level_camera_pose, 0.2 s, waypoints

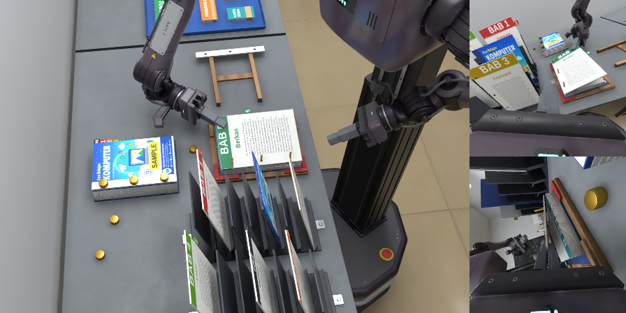R -29 1179 941, 84 15 -52, -2 97 25, 3. L 237 1079 818, -86 51 -9, 12 36 93, 0. Base. Camera 1252, 0 82 58, 100 0 0
R493795485584515448498597525003 L559770455414551491512536593000 B500500500

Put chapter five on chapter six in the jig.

R493795485584515448498597525022 L559770455414550492512536593000
